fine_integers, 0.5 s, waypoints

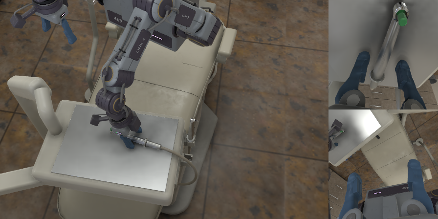R 366 -38 1201, 0 0 -100, 0 -100 0, 72. L 412 197 925, -4 28 -96, -99 -17 0, 41. Base. Camera 780 551 1880, -44 -29 -85, -52 85 -2
36574,-3846,120118,-31414,-8,-6,7200,41216,19709,92451,-22503,18930,3166,4132,0,0,0

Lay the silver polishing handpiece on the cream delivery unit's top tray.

36573,-3843,120122,-31413,-8,-7,7200,39095,19721,102103,-22518,18936,3149,7186,-20,-17,2
